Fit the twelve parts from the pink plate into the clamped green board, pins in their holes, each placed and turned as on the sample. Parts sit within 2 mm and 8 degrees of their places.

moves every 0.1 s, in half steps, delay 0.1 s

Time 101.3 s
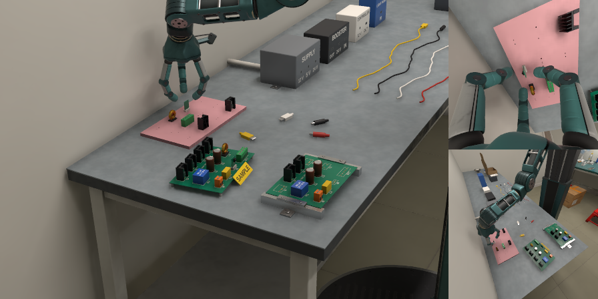C528 R470678663500600500512500401043t500470653i526515652m474515652e535603633

hold
R500506500t500506500i496498501m504498501
R500512500500502500500t500511500i491495501m509495501
R500518500t500503499i497498499m503498499
R500524500t500508497i490494496m510494496
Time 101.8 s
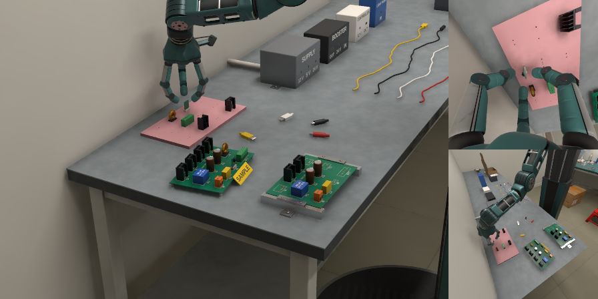C528 R470679663500600500511500401031t500477653i521512653m479512653e535603633

R500524500t500504500i496498500m504498500
R500516500t500504499i495497499m505497499
R500508500t500506498i492495497m508495497
Rt500499500i501500500m499500500
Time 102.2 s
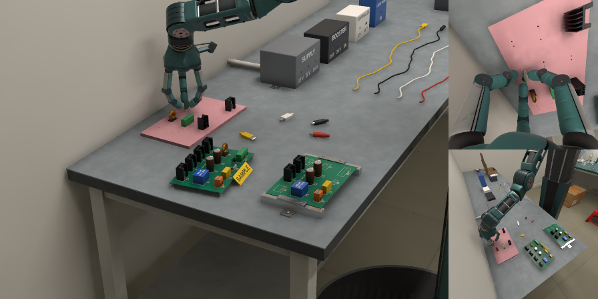C528 R470684663500600500511500401019t500482651i515509651m485509651e532601633

Rt500503500i496498499m504498499
Rt500497502i504502503m496503503
Rt500504501i496498500m504498500
Rt500504501
Rt500504501i496498500m504498500
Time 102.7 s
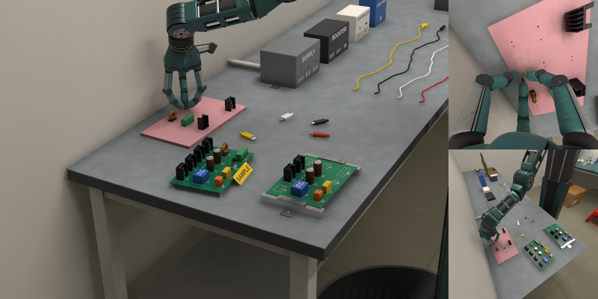C528 R471684663500600500511500401016t500483652i514508652m486508652e532601633

Rt500504501i496498500m504498500
Rt500505500i496498500
Ri496498500m502499501
Rt500505499m503498500
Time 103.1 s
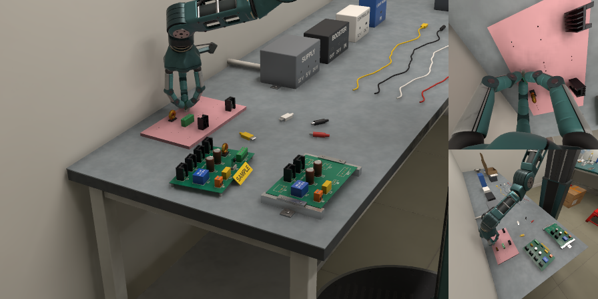C528 R471684663500600500511500401006t500489653i510506652m491505652e532601633

Rt500507498i496498500m504498500
Rt500509497
Rt500510496i496498500
Rt500510495i495497499m504498498
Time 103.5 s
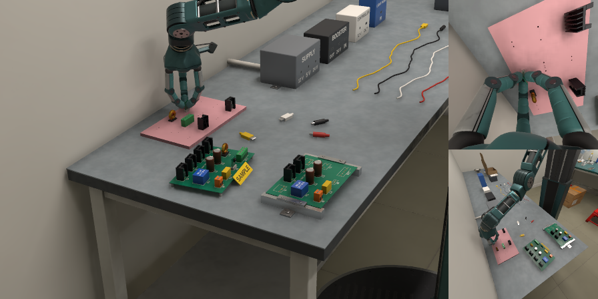C528 R471684663500600500511500401004t500491654i510506654m491505653e532601633

Rt500509494i493496497
hold
R500500498
R498492500
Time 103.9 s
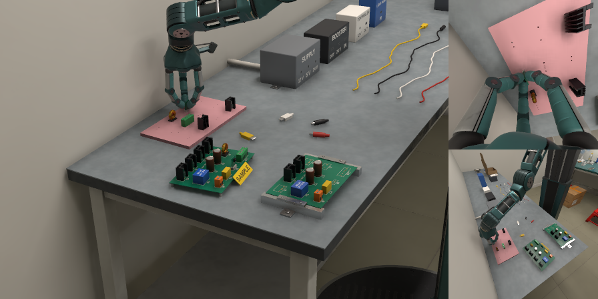C528 R471684663500600500511500401003t500493652i510506655m491505653e532601633

R498480500
R498458498500502500500
R504440489502508502500
R518438454502526511500
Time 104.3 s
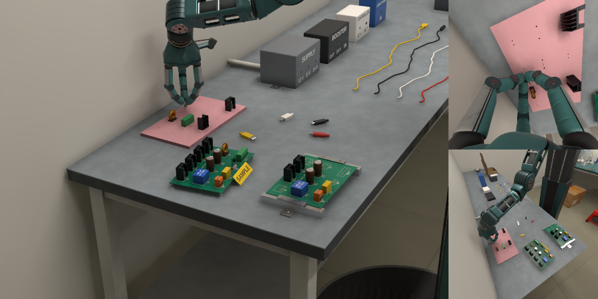C528 R470679663500600500510500401002t500494651i511506655m491505653e534603633

R532446418501548520500
R547462392496564534500
R555478384492570545500
R563492383481572550500
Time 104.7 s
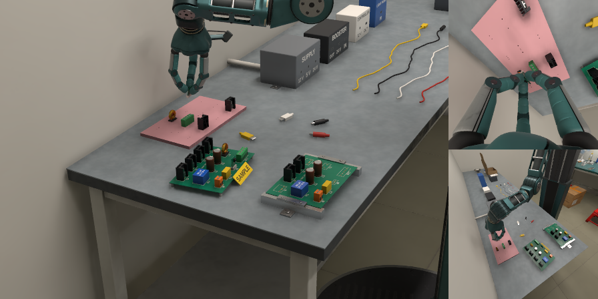C528 R476668648485599502480499402002t500494651i511506655m491505653e547612625

R564498387471570550500
R567502394458570543500
R571504395447566537500
R575504397437564526500
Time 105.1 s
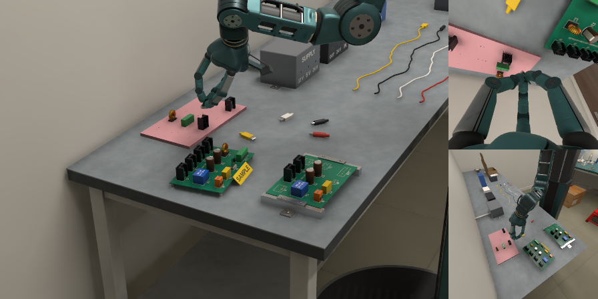C528 R488666624452588501440468426002t500494651i511506655m491505653e570622619

R578504400431564514500
R578502404427564498500
R579502406428564483500
R580500412433564466500
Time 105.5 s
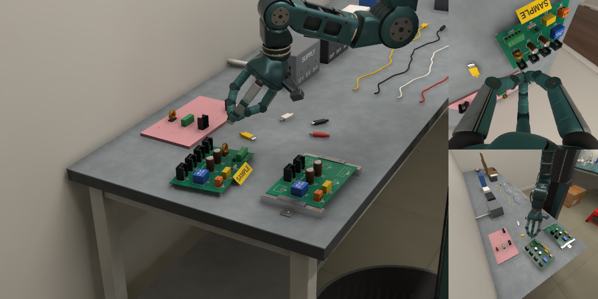C528 R504667603439578488423438483002t500494651i511506655m491505653e588624621

R581500417439566453500
R578498422453570445500
R576500426466572441500
R577500430478576439500
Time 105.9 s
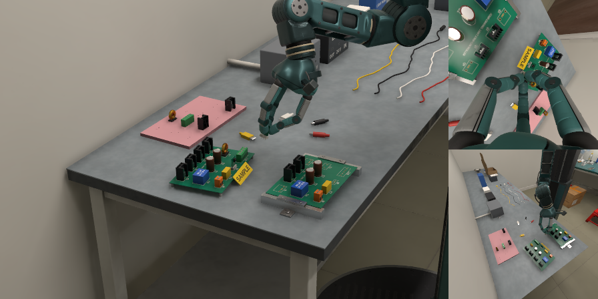C528 R521666585455587480417467545002t500494651i511506655m491505653e594624623

R576502434490580439500
R576506438501582447500
R575510440508582455500
R570518447512578468500
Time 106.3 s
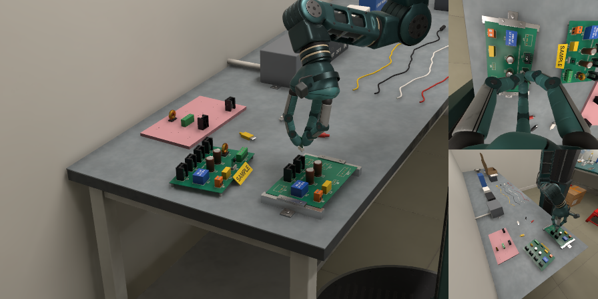C528 R538667571484598490449500586002t500494651i511506655m491505653e594624624

R560526458512568478500
R539538474506544489500
R518544489501520496500
R505538497
